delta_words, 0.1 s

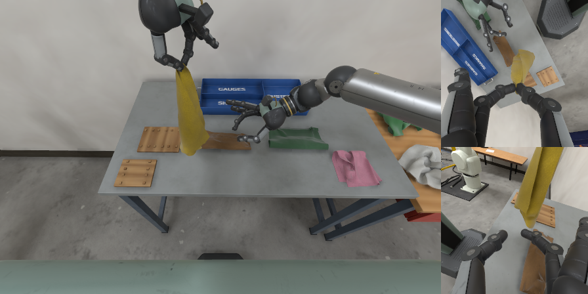R 60 460 386, -85 49 -19, -33 -21 92, 22, tips 0 -21 145, 23 103 129, 0 19 147, -23 101 131. L -84 225 389, 8 98 17, -63 18 -76, 0, tips 0 10 144, 23 -85 143, 0 -4 143, -23 -89 140. Base. Head 0 54. Camera 671, 0 81 58, 100 0 0

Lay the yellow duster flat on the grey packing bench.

R left 34 down 6 away 4 tipnear 8 cw 1 tipleft 3 close 1t500500500m500500500r500502499 L right 0t500489495i500496497m500514493r500499500 B500500500 E499500
